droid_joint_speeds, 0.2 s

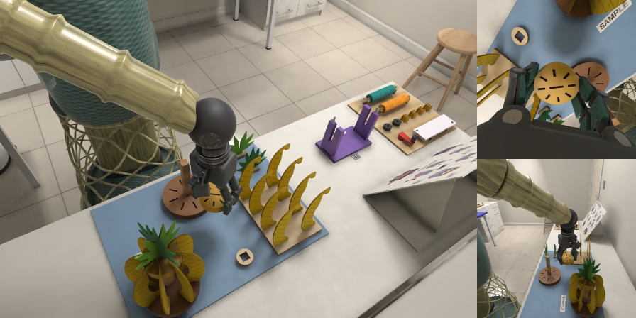R joints 131 1 52 98 136 56 120, 647 186 132, -2 4 -100, -78 -62 0, 70. Torso joints 532. Camera 1047 52 760, -59 27 -76, 36 93 5

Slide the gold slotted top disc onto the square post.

[0.11, 0.29, 0.31, 0.25, -0.12, 0.34, -0.86, 0.46, -0.002]
